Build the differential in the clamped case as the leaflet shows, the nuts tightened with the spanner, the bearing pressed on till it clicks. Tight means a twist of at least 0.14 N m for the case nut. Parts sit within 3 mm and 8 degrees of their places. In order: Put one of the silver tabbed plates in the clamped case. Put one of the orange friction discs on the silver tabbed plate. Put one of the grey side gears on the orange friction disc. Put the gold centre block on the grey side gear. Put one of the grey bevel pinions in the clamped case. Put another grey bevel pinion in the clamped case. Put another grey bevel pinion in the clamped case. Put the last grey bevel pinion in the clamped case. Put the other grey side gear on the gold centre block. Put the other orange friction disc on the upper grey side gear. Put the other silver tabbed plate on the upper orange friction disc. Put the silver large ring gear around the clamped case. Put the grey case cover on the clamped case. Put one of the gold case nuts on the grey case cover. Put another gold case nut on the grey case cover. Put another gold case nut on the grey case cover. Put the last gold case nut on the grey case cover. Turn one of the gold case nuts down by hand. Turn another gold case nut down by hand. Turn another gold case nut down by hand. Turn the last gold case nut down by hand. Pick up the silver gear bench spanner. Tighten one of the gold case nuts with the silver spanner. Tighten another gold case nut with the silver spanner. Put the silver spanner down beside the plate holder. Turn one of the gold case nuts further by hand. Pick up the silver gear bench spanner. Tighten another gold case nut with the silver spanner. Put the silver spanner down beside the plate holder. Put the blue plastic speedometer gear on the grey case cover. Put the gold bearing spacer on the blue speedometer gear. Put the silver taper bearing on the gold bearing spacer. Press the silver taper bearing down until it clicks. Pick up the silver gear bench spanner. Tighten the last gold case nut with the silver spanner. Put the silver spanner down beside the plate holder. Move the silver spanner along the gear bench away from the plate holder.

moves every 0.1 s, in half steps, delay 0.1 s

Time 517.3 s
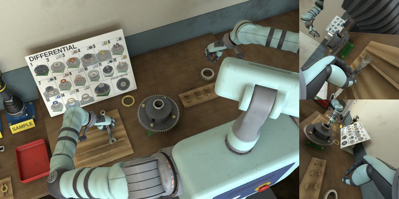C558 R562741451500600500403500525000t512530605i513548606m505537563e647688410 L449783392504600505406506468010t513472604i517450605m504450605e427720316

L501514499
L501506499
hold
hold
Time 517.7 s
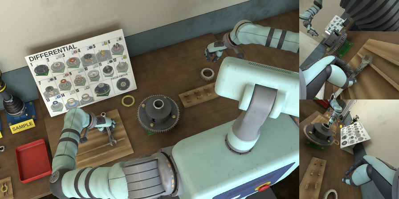C558 R562741451500600500403500525000t512530605i513548606m505537563e647688410 L449786392504600505405506468010t513472604i517450605m504450605e428721316

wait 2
Lt501496499i500502499m500501499
Lt500501500i500501500m500501500
Li500499500m500499500
Lt500501500i500498500m500498500
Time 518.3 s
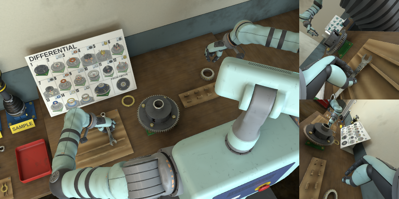C558 R562741451500600500403500525000t512530605i513548606m505537563e647688410 L449786392504600505405506468011t513474605i517449605m504449605e428721316

Lt500502500i500497500m500497500
Lt500503500i500497500m500497500
Lt500506500i500494500m500494500
hold
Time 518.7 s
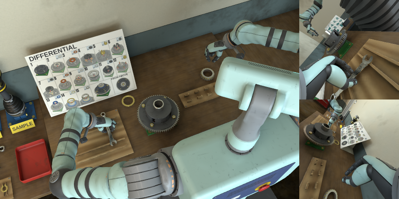C558 R562741451500600500403500525000t512530605i513548606m505537563e647688410 L449786392504600505405506468017t513476605i517446605m504446605e428721316

hold
hold
hold
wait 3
R485500492500494500500
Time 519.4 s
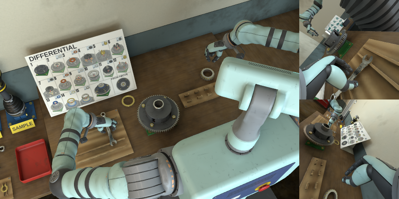C558 R562741451500600500403500525000t512530605i513548606m505537563e647688410 L449786392504600505405506468026t512480605i517442605m503442605e428721316

R466502483500486500500
R441506473500474500500
R417510464500464500500
R405514459500458500500
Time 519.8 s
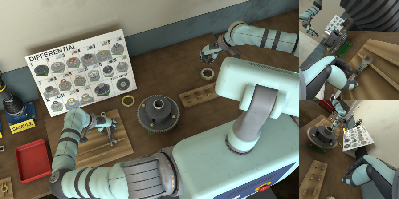C558 R552743447500600500401500511000t512530605i513548606m505537563e638693415 L449786392504600505405506468026t512480605i517442605m504442605e428721316

R400514458500456500500 L500498497
R402512456500458500500
R403512455501458501500
R403514455501458501500
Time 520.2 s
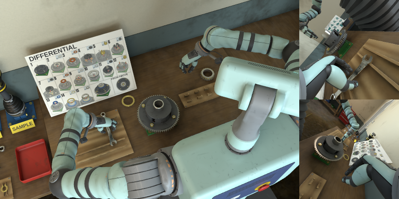C558 R530746438501600500402500478000t512530605i513548606m505537563e618699422 L449786392504600505405506468026t512480605i517442605m503442605e428721316

R402514456501456501500
R403514458500456500500
R408514457500458500500
R417518459501462501500
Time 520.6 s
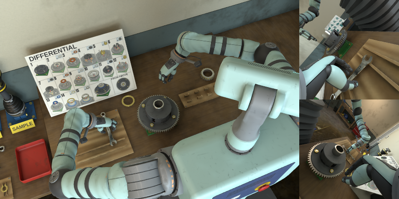C558 R508751429501600499415500447000t512530605i513548606m505537563e593703422 L449786392504600505405506468026t512480605i517442605m504442605e428721316

R424520460501462501500
R427522461501462501500
R430524461501464501500
R441526459501474501500
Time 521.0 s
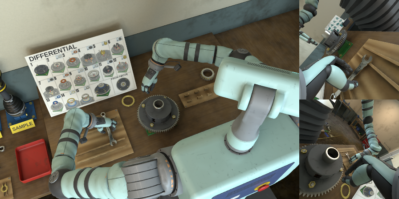C558 R491756420500600499434500425000t512530605i513548606m505537563e569704414 L449786392504600505405506468026t512480605i517442605m504442605e428721316

R453530456501484501500
R467532460501492501500
R478534466
R493532480
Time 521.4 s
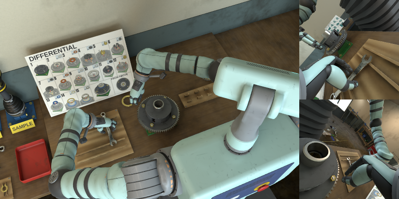C558 R481763411500600500443500418000t512530605i513548606m505537563e557707405 L449786392504600505405506468026t512480605i517442605m504442605e428721316

R502526490500500500500e489504488
R506514497e493498495
R504502499e496498498
Re499498499
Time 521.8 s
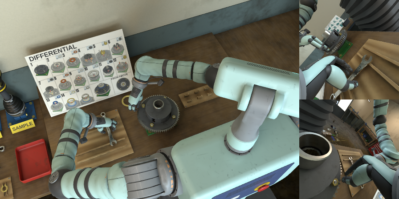C558 R480769409500600500443500418000t512530605i513548606m505537563e556707404 L449786392504600505405506468026t512480605i517442605m504442605e428721316

hold
hold
R525496504
R543496512
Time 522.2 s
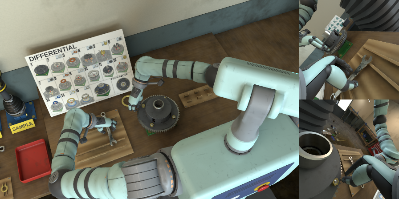C558 R481769409500600500443500418000t512530605i513548606m505537563e559708406 L449786392504600505405506468026t512480605i517442605m504442605e428721316

R540496521
R530498530t503497501
R526498535t504490503
R521500532t504489504
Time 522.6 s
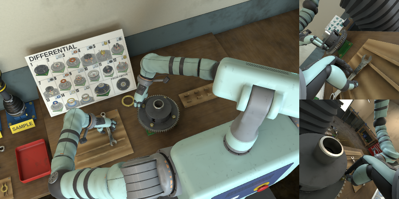C558 R487768415500600500443500418000t509536603i513551606m505537563e564708409 L448786392505600505406506468026t512480605i517442605m504442605e428721316

R500500518t503494502
R482498498t501499500i502489497
R474496462t500502499i501495498
R479496441i500499500
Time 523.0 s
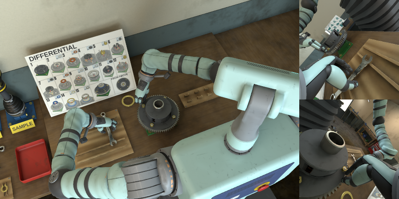C558 R485768417500600499443500418001t513529605i514547605m505537563e559707407 L449786392504600505405506468026t512480605i517442605m503442605e428721316

R502496463i500501501
R521496497
R529498520
R528498531t505496502
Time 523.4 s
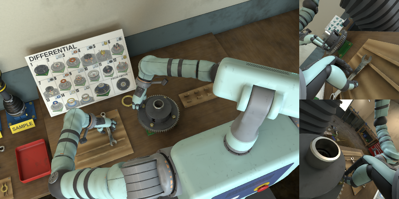C558 R485768411500600500443500418000t508536602i514548606m505537563e563709408 L448786392505600505406506468026t512480605i517442605m504442605e428721316

R525498537t505492503
R519500534t505489504
R503500519t503494502
R485500498t500499500i501490497
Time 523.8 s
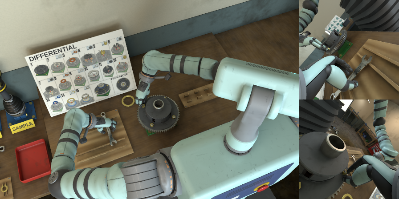C558 R488768417500600499443499418004t513530605i512555607m505537563e562708408 L449786392504600505405506468026t512480605i517442605m504442605e428721316

R475498463
R481496442i500499500e500502497
R502496463t500501500
R523496498i500502501
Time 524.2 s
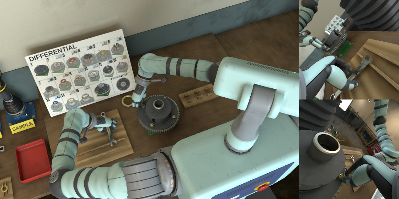C558 R483768410500600500443500418000t511530604i514547605m505537563e561708407 L449786392504600505405506468026t512480605i517442605m503442605e428721316

R527496521i500501500
R525496531t505497501
R525498537t505492503
R522500534t506489503
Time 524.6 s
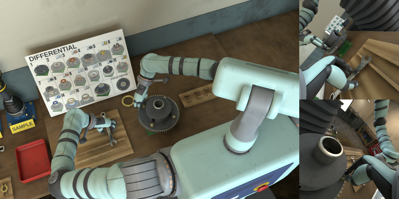C558 R487768414500600500443500418000t510536603i513550606m505537563e564708409 L448786392504600505406506468026t512480605i517442605m504442605e428721316

R502500520t503495502i501494499
R483500499t500499500i501489498
R476498465t499501500i501492498
R482496444i500498499
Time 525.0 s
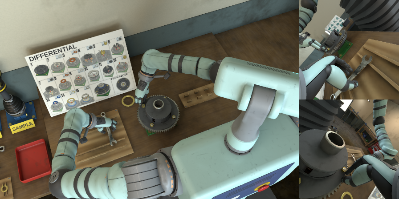C558 R485768416500600499443500418001t514529605i513548605m505537563e559707407 L449786392504600505405506468026t512480605i517442605m503442605e428721316

R502496463i500501500
R521496497
R527498521t502500500
R527498533t504496501
